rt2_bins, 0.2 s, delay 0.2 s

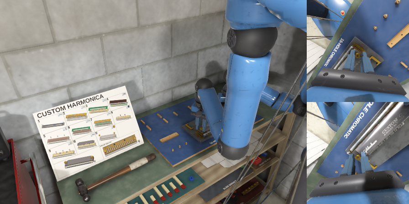R 368 -83 75, 0 0 -100, 61 79 0, 21. L 367 87 74, 0 0 -100, 89 47 0, 21. Base. Camera -287 726 757, 74 -43 -51, -53 -85 -5

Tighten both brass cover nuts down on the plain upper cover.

0 128 128 127 128 128 211 197 128 128 128 128 128 203 197 128 128 128
